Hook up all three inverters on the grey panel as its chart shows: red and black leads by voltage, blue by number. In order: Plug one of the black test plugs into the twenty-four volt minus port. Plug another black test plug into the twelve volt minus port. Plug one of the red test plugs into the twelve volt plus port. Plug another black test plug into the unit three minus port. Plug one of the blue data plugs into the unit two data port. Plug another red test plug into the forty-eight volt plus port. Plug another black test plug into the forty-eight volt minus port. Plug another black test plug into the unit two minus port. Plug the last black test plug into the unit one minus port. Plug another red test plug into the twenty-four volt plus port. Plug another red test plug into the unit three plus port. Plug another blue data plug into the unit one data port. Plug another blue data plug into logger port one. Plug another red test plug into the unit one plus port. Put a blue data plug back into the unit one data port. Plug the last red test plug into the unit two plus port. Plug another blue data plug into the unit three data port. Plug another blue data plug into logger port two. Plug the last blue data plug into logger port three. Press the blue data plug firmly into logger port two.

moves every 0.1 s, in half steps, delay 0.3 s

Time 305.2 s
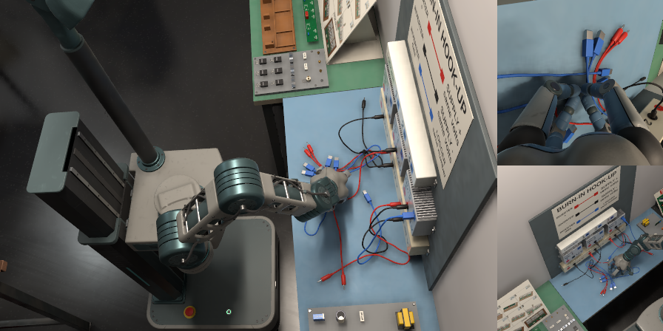C560 R508838419515584553584461539007t500489657i514500658m500514658r488500656e456731368

R500506503t500500499i492500498m500493499r505500500
R500500506i490500498m500492498r504500499
R500490506m500491498r501500499
R500478506t500502499i493500497m500494497r504500498
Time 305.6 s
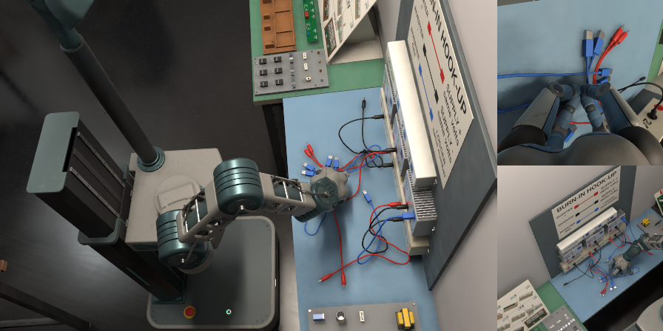C560 R508838419515584553584461538003t500489658i512500660m500512659r489500658e456730368

R500472503t500514492i476500484m500476485r522500487
R500476500t500525484i460500468m500461469r538500473
R500486500t500531477i452500455m500452456r545500460
hold
